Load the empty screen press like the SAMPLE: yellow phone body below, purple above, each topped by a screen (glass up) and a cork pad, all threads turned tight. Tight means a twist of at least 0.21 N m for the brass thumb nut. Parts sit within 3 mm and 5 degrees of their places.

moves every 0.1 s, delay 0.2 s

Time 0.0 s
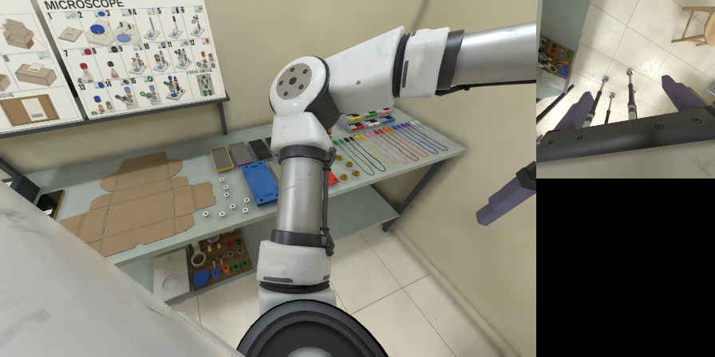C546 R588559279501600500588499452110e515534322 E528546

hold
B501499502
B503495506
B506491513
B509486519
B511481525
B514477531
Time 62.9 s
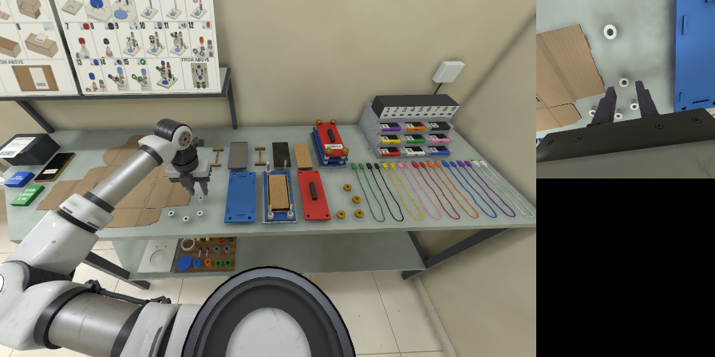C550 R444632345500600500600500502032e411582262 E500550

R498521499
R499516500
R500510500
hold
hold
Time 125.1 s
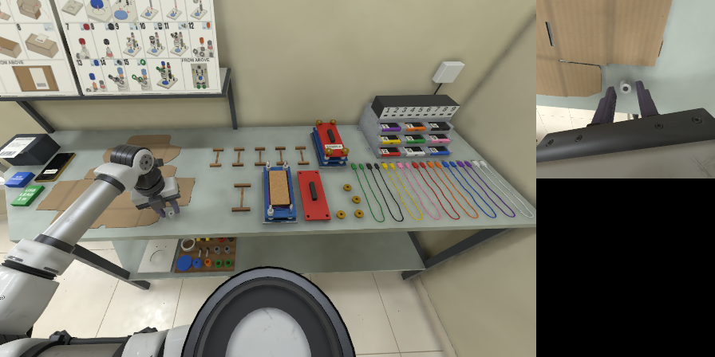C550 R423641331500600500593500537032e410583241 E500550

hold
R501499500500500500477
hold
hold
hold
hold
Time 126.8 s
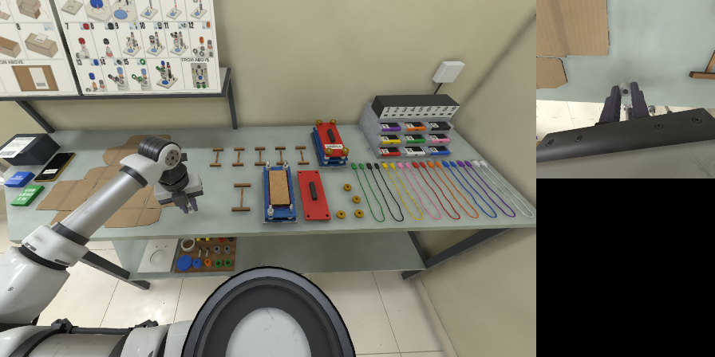C550 R446631330500600500596500528017e410579247 E500550

R552485498500505500500
R552485498500505500500
R551485498500506499500
R550485498499506499500
R551485498500505500500e512492545
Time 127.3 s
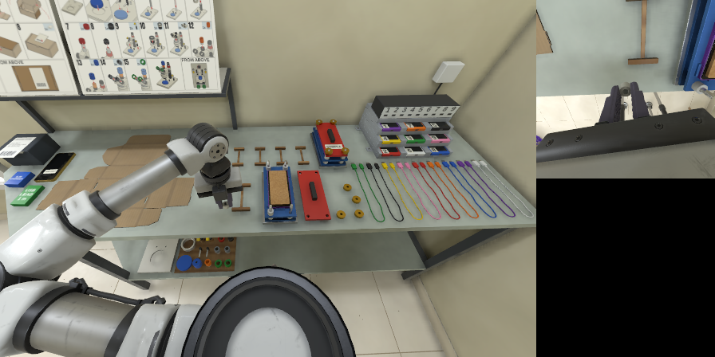C550 R475623328500600501598500518017e411573264 E500550

R551485498500505500500e515490546
R551487498500506499500
R551489498500506499500
R549493498500505499500
R544498498500504500500
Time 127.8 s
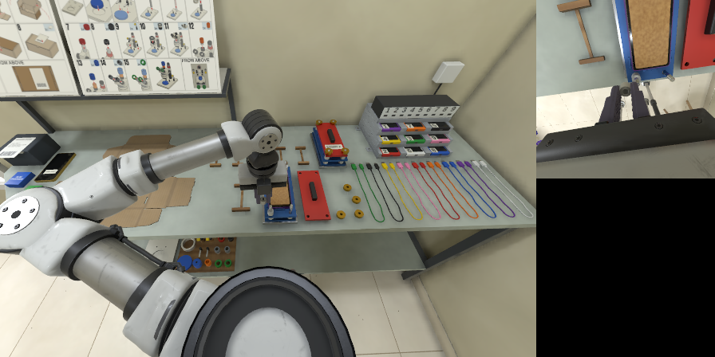C550 R503616327500600500600500508017e421567289 E500550

R531505499500503500500
R517509500500502499500
R506507500500501499500
hold
R500500500
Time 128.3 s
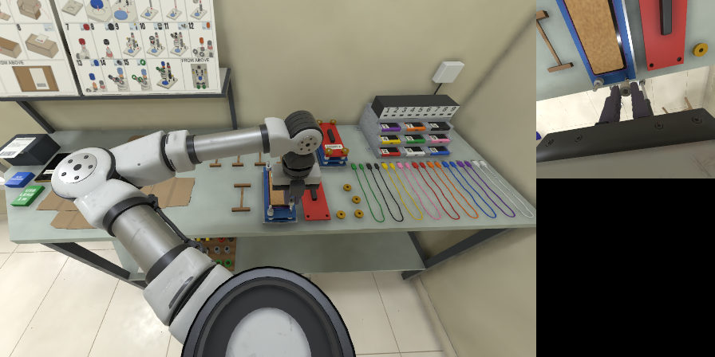C550 R517618327501600500600499503017e430566303 E500550

hold
R500500500
R500501500
R501502500
R501504500
R500506500
R500506500
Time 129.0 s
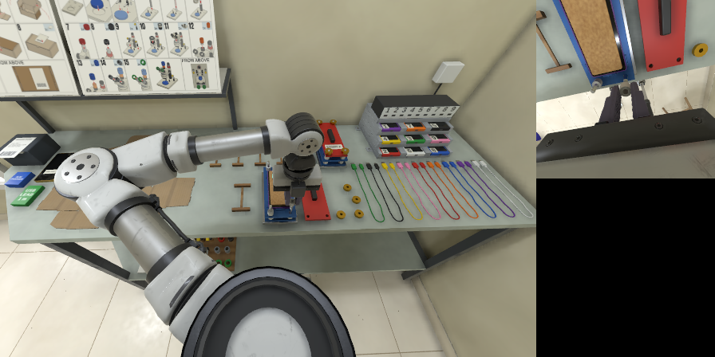C550 R517619327501600500600499503017e430566303 E500550

R500505500
R500503500
hold
hold
R500508500
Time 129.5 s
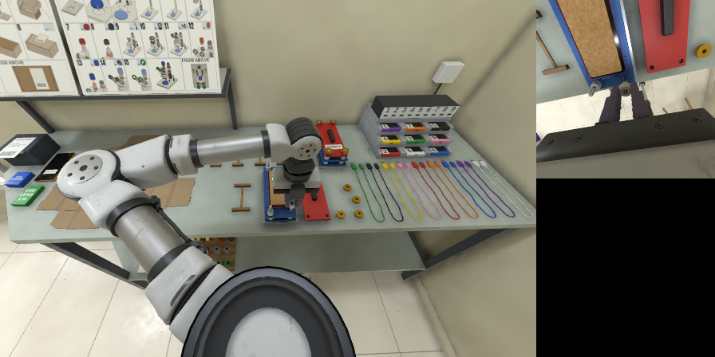C550 R517621327501600500600499503017e430567303 E500550

R500515500
R500518500
R500517499
R501513500
R501508500
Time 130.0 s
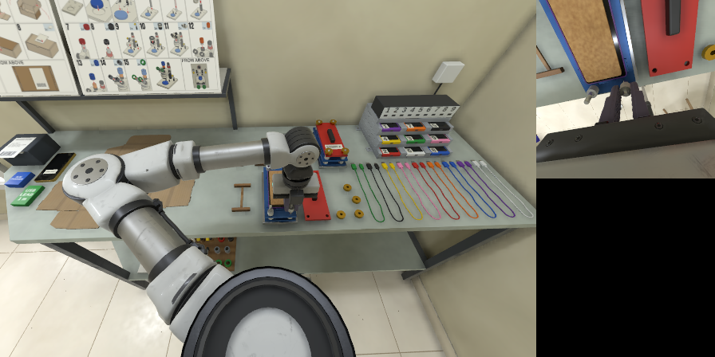C550 R517628327501600500600499503017e430570303 E500550

R500504500
R500501500500500500510
R500500500500500500508
hold
hold
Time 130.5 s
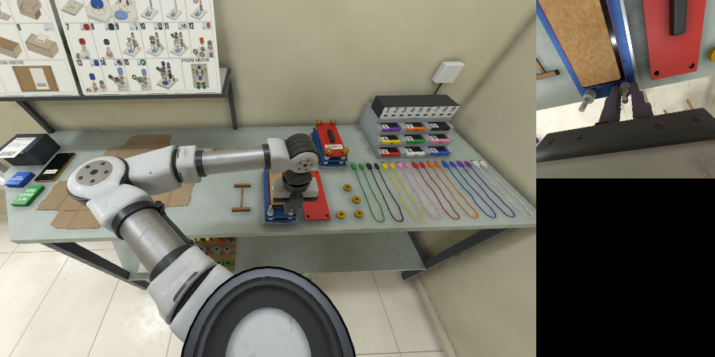C550 R518630327500600500600500503017e430571304 E500550

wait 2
R500499500
R500490500
R500480500
R500469501
R502464503500500500511
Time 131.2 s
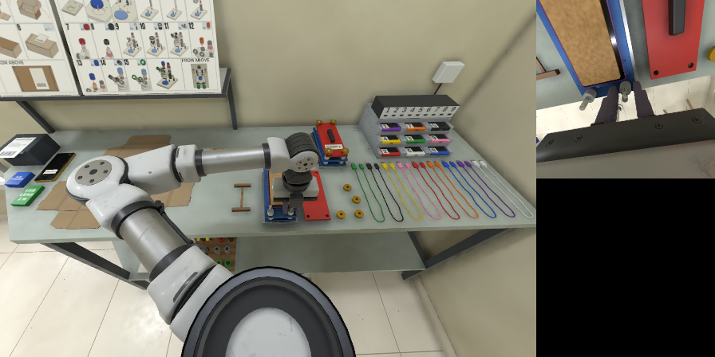C550 R518627327501600500600499503025e430569303 E500550

R513479514
R524501526
R530514532
R530518532
R528518531
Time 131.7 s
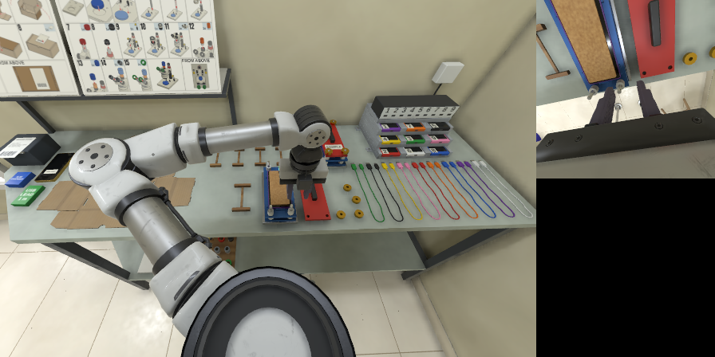C550 R525618334501600500600499503036e439565312 E500550

R526517529
R521514523
R514509515
R507504507
hold
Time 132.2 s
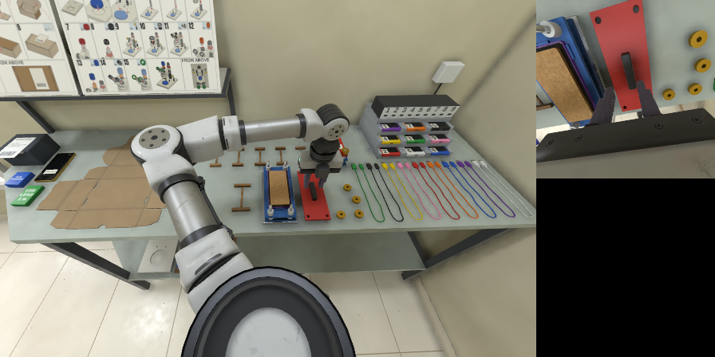C550 R538626349500600500600500503036e452568323 E500550

R500501501
hold
hold
hold
R500507500
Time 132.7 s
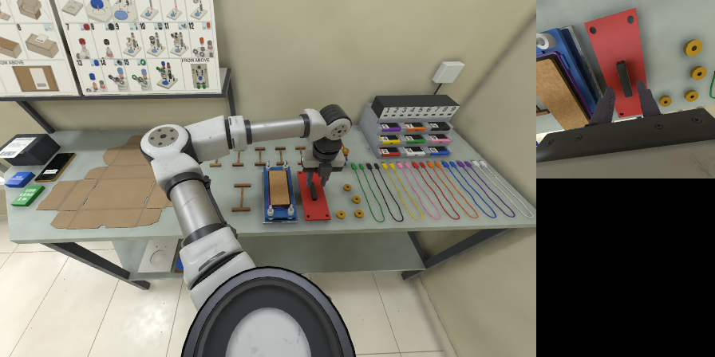C550 R539627350501600500600499503036e452569323 E500550

R500515500
R500519499
R500518499
R500515500
R500511500
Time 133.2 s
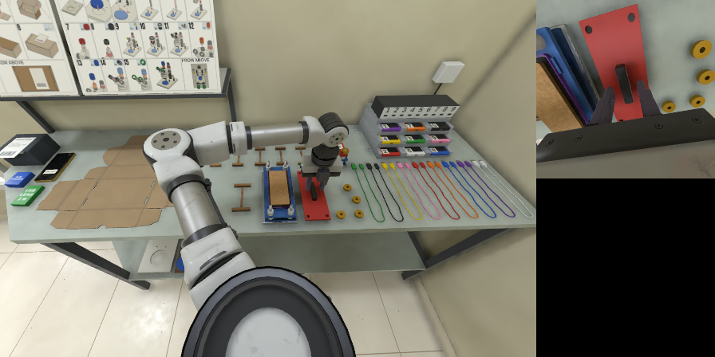C550 R539634350501600500600499503036e452572323 E500550

R500506500
hold
R500500500
R500500500500500500472
hold
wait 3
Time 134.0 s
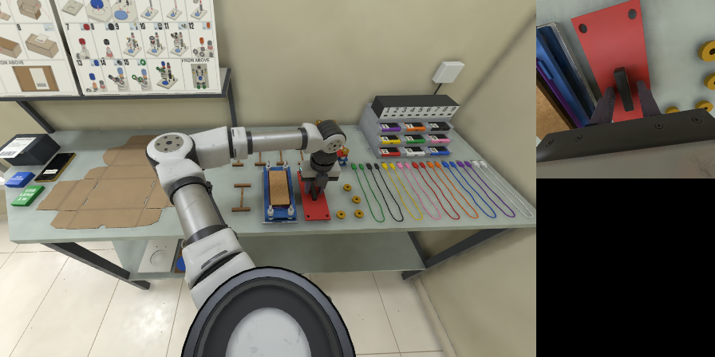C550 R539637350501600500600499503036e452574323 E500550

hold
hold
hold
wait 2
R499488500
R497474499
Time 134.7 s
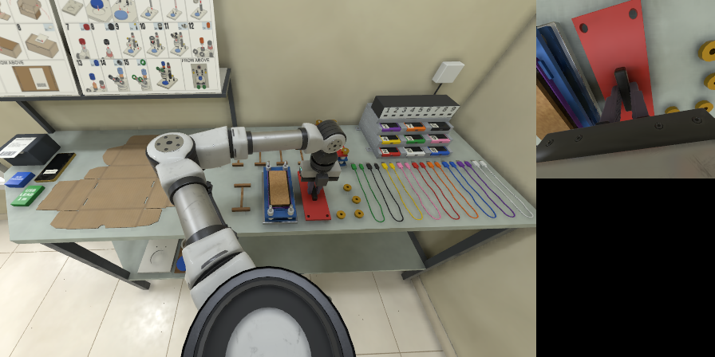C550 R539637350500600500600500503016e453574324 E500550

R490461495
R482455490e482482486
R472461485
R466474482
R468487483
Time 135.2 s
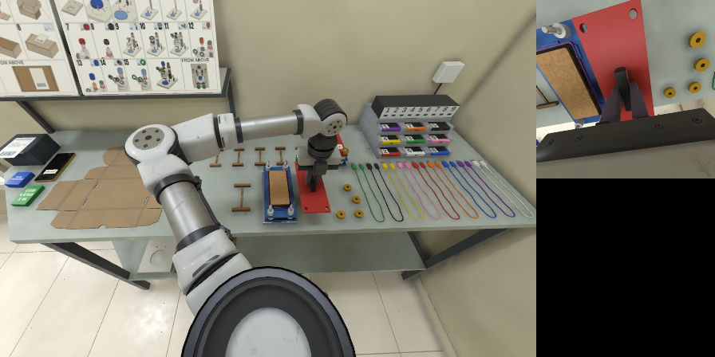C550 R531619346501600501600499503016e445565318 E500550

R476495487
R487499493
R496500498
hold
hold
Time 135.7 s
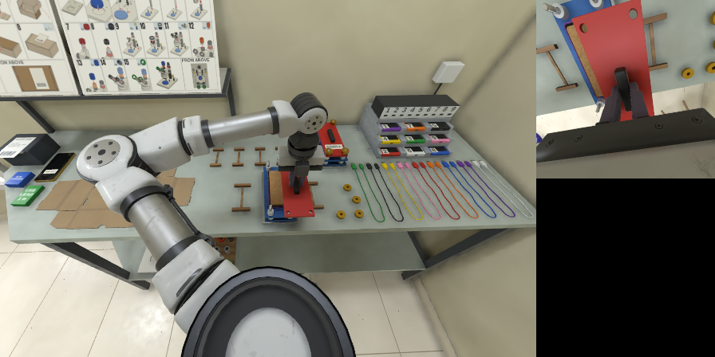C550 R521615340501600500600499503016e436564309 E500550

R491500507
R482500513
R477500517
R477501518
R483503514
R490506508
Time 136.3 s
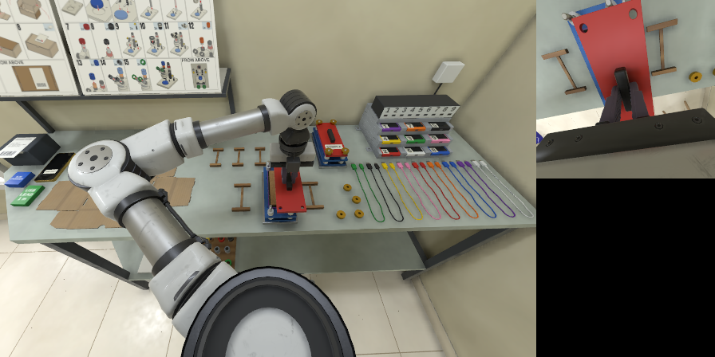C550 R513616346501600500600499503016e432566305 E500550

R496506503
R499505500
R501505500
R501505500
hold
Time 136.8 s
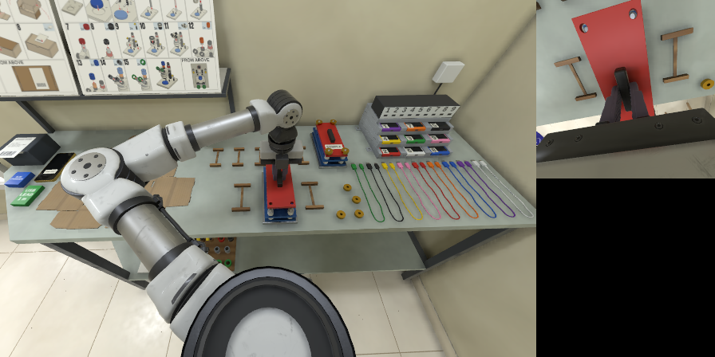C550 R509619349501600501600499503016e431567304 E500550

hold
hold
R500507500
R500514500
R500514500
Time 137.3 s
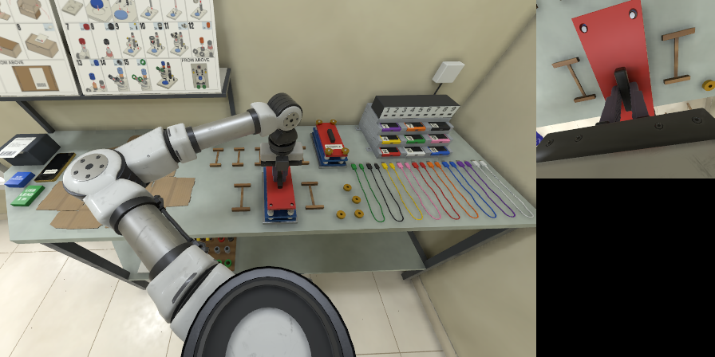C550 R509620349500600501600500503016e431568304 E500550

R500509500
hold
R500510500500500500510
R500510500500500500507
hold
hold
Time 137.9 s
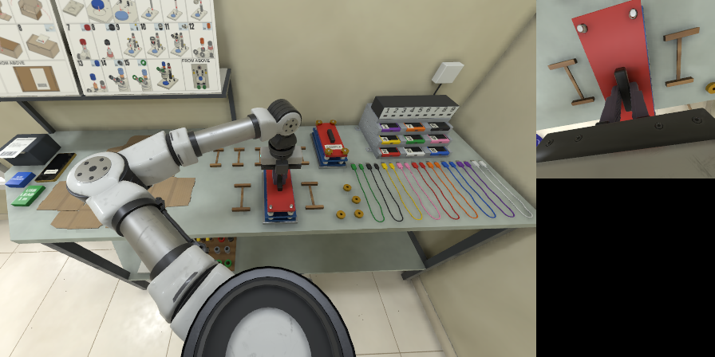C550 R509623350501600501600499503016e431570305 E500550

hold
hold
R500497499
R500488500
R500478501
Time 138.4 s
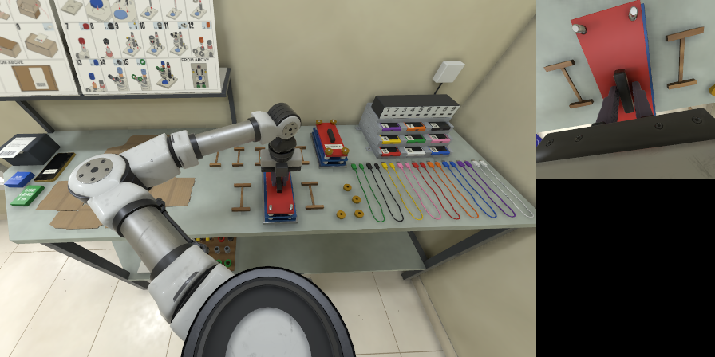C550 R509625349501600501600499503023e431570304 E500550

R501467500500499500500
R505463498500495500517
R520481492500480500500
R535505487500465500500
R541518484499458501500
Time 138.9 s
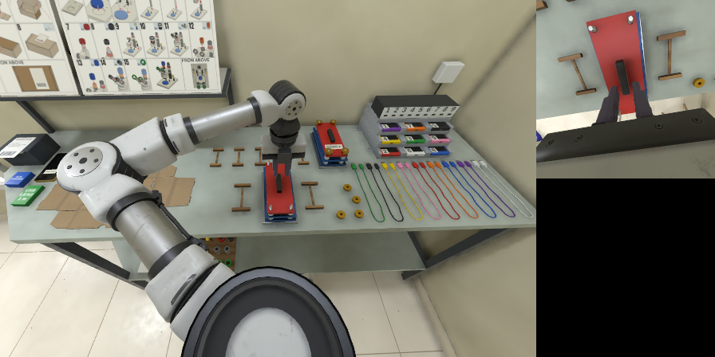C550 R513611348501600501599499516023e433562306 E500550

R542520484500457500500
R542520483500457500500
R541521483500456500500
R541521484500456500500
R541520484500457500500
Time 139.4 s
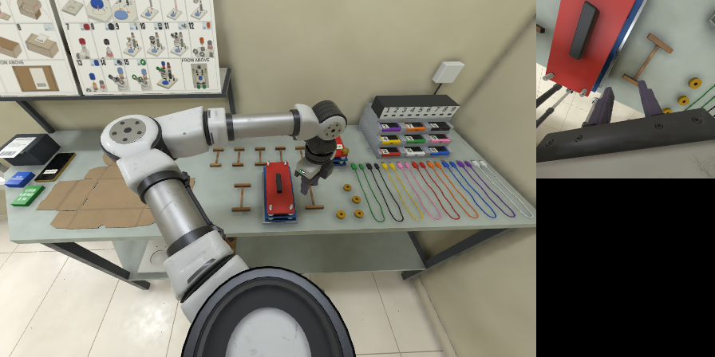C550 R536622339500600500558500582040e448558318 E500550

R540519484500459500500
R537518486501462500500
R529514489501470500500
R520510492500479499500
R510505496500488499500
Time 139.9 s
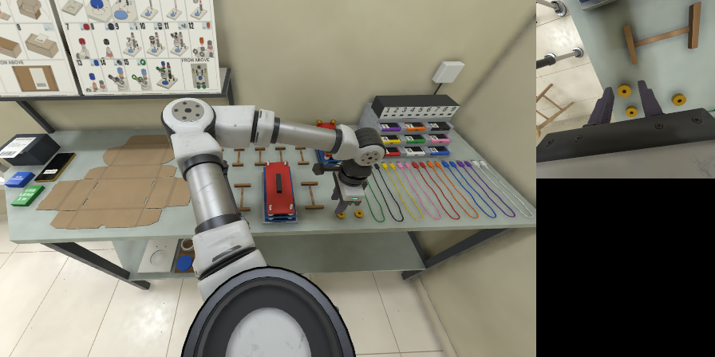C550 R556632331499600500491500600040e468558329 E500550

hold
hold
hold
R501510500
R502520500e503514504
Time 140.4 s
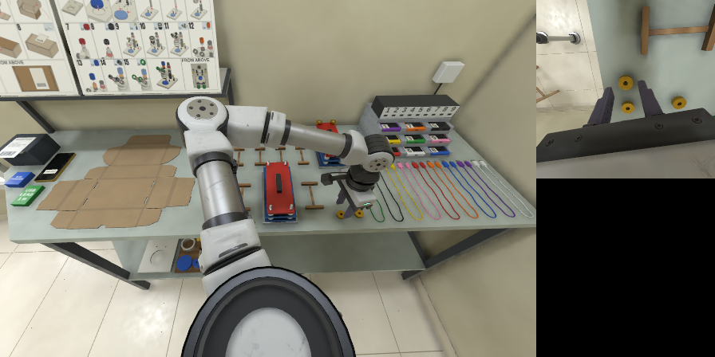C550 R559633330500600500480500598040e470558330 E500550

R502521500
R501516500
R500509500
hold
hold
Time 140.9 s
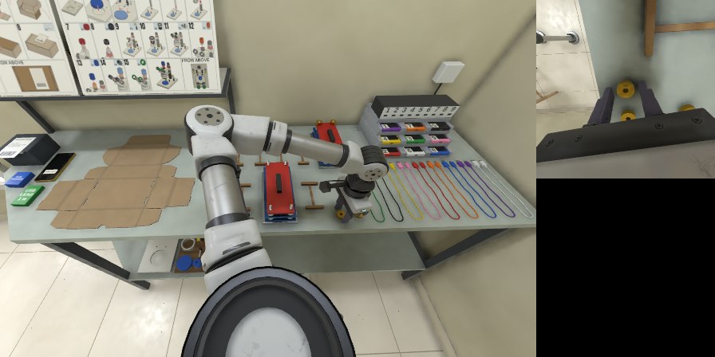C550 R559642330500600500480500598040e471564331 E500550

R500500499500500500477
hold
R500500500
hold
hold
hold
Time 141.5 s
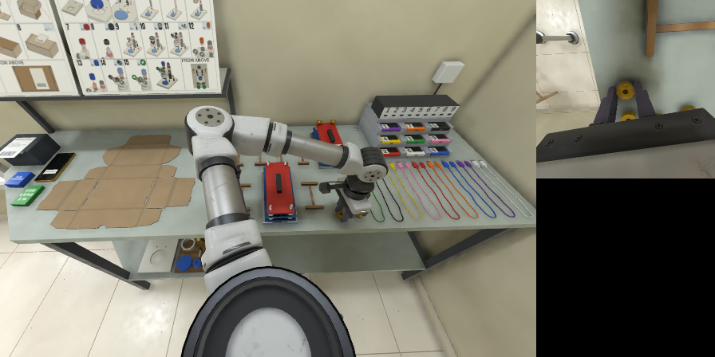C550 R559642330500600500480500598027e471564331 E500550

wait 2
R495491500500493500500
R488482499500484500500
R479479499500471500500
R472480498500459500500
R468481498500453500500
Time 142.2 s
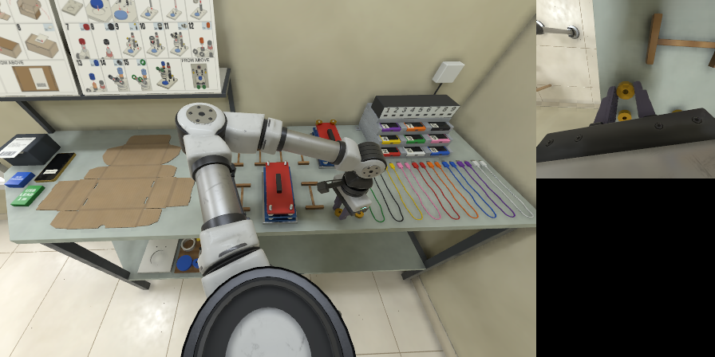C550 R554636329500600500457500590027e466560329 E500550

R467481498500452500500
R466480498500452500500
R466480498500451500500
R466480498500451500500e469492472
R467481498499451501500e470501474
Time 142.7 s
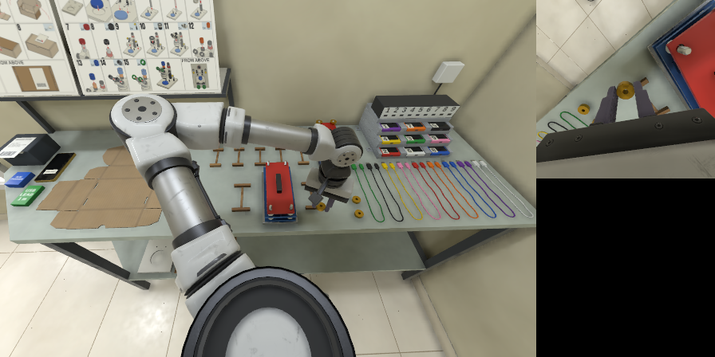C550 R536625328501600501403501523027e448549315 E500550

R466482498499451500500e472495469
R465484498500452500500e471501468
R464488498500452501500e472503468
R464494498499452501500e476496466
R465497498500454500500e480489462
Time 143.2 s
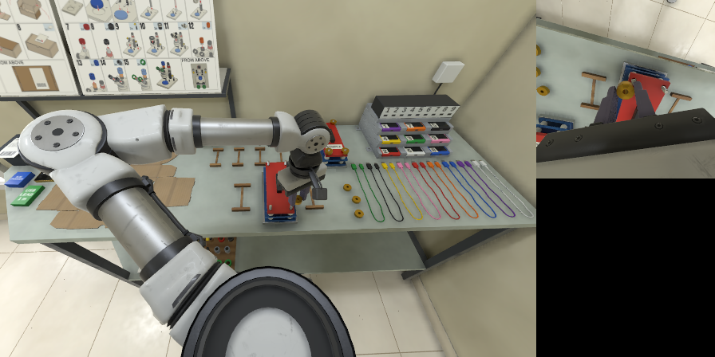C550 R517616327501600501423501437027e431549298 E500550

R468499498500459500500e484490465
R477505498500472501500
R487510499500484501500
R495508500500493500500
hold
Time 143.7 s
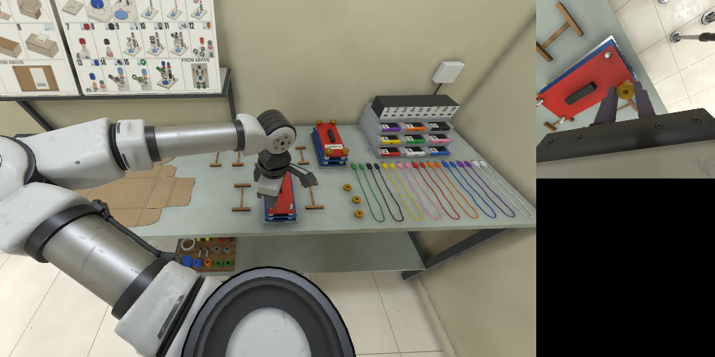C550 R503618326500600501475501403027e424545284 E500550

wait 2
R500501500
R499502499
R499504499
R500505500
R501506500
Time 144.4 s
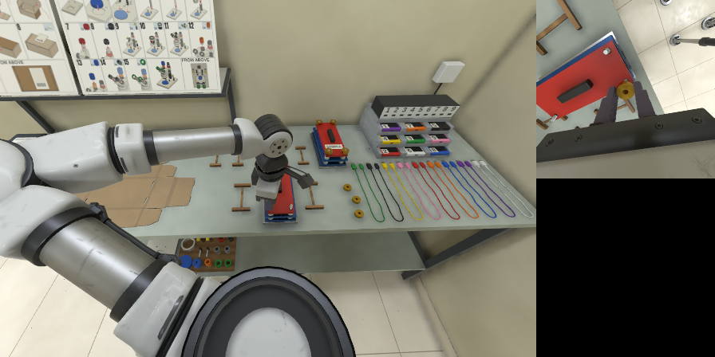C550 R502619326501600501476501403027e423546283 E500550

R501505500
R500503500
hold
hold
hold
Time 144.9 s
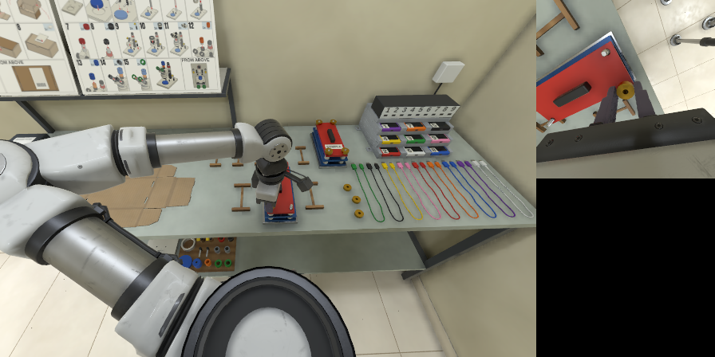C550 R502621326501600501476501403027e424546284 E500550

R500502500
R500505500
R500506500
R500505500500503500500
R500503500500523500500
R500501500500544500500
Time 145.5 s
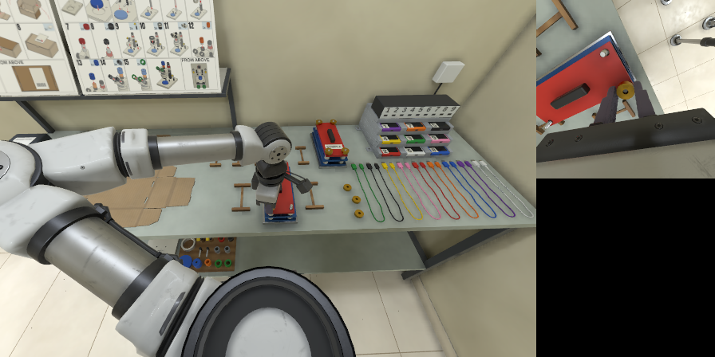C550 R502623326501600501476501403027e423547285 E500550

R500501500500554500500
R500501500500556500500e496518503
R500501500500556500500
R500501500501556500500
R500501500501556500500
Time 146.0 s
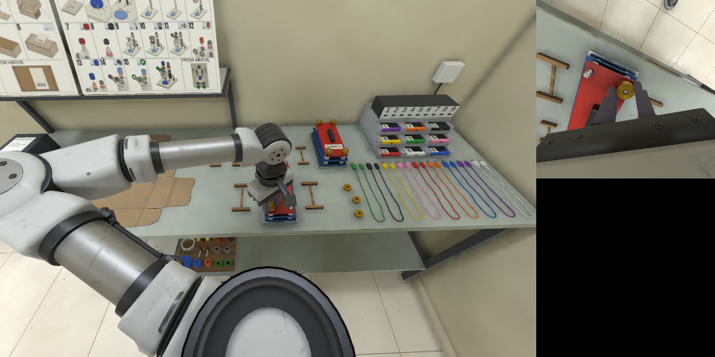C550 R502623326501600500412501453027e422555286 E500550

R500501500500556500500
R500501500500556500500
R500501500500556500500
R500501500500556500500
R500501500500556500500e498516502
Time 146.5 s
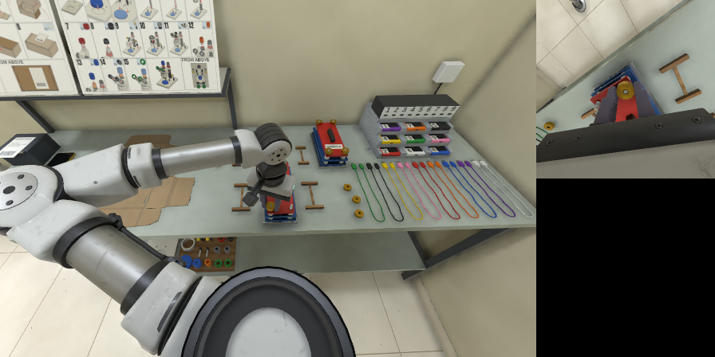C550 R502623326501600501415500552027e421561287 E500550

R500501500500556500500
R500501500500556500500
R500501500500556500500
R500501500500556500500
R500501500500556500500
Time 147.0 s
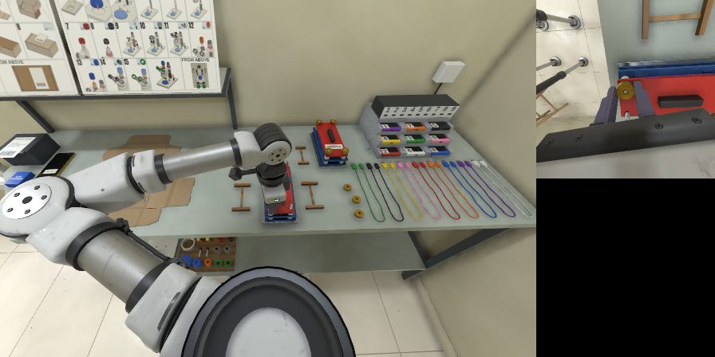C550 R502623326501600501501499600027e420568288 E500550

R500501500500556500500
R500501500500556499500
R500501500500556499500
R500501500501556500500
R500501500501556500500
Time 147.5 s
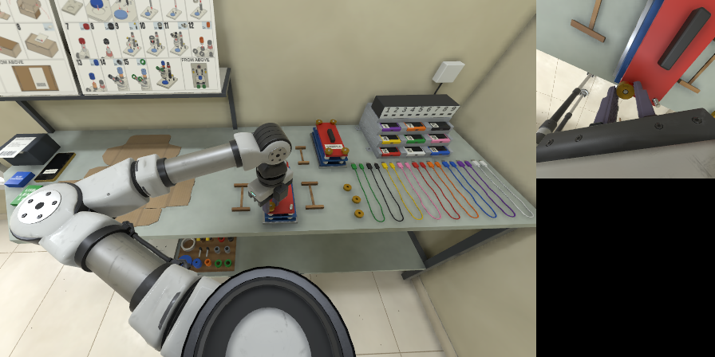C550 R502624326501600500586499550027e420573289 E500550

R500501500500557500500e501512503
R500501500500557500500
R500501500500556500500
R500501500500552500510
R501501500500533500508
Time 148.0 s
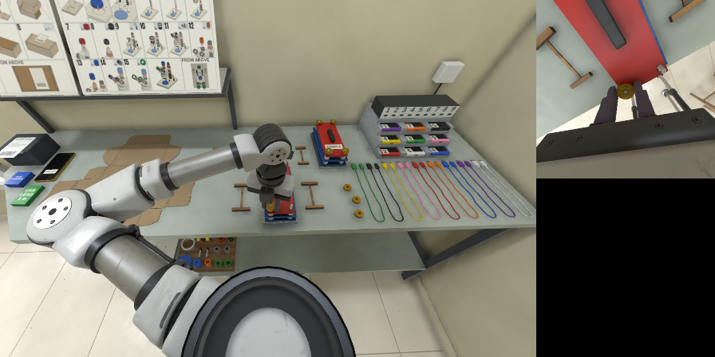C550 R502624326501600500587500451027e420578289 E500550

R501501500500513500500
hold
hold
hold
hold
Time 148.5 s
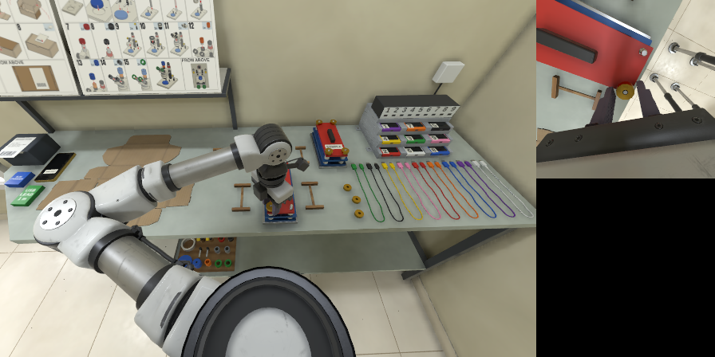C550 R502624326500600500561500420035e421579290 E500550

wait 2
R500500500500479500500
R500500500500457500500
R499500500500448500500
R499500500500448500500
R500500500500448500500e499497499
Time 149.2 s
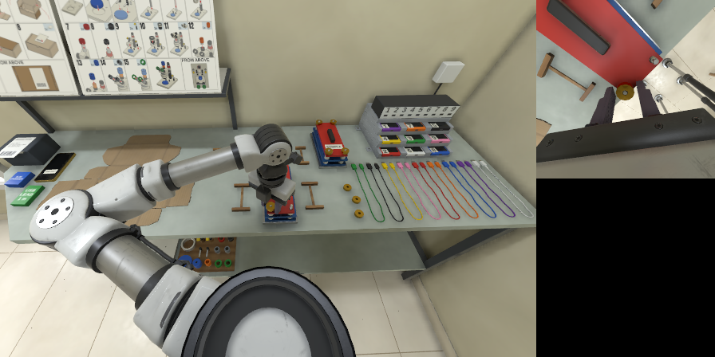C550 R502624326500600501592500460035e420576289 E500550

R500500500500447500500
R500500500500447500500
R500500500500448500500
R500500500500448499500
R500500500500447499500
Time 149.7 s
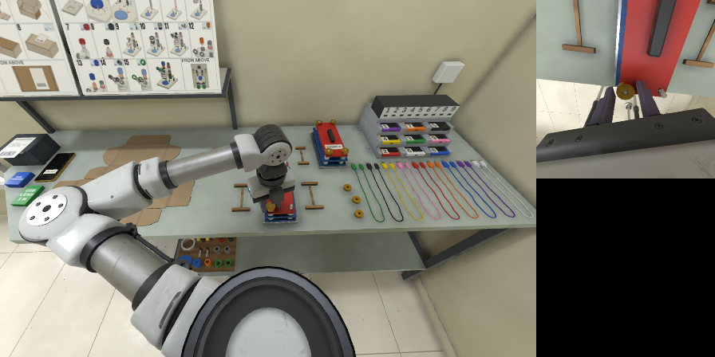C550 R502624326500600501584499554035e420573289 E500550

R500500500500447500500
R500500500500448500500
R500500500499448500500
R499500500499448500500
R500500500500448500500
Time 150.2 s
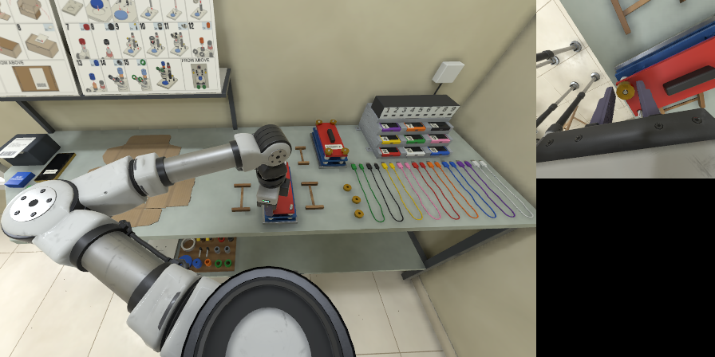C550 R502624326501600501502499600035e420568288 E500550

R500499500500447500500e500493498
R500499500500447500500
R500500500500448500500
R500500500500448500500
R500500500500447500500
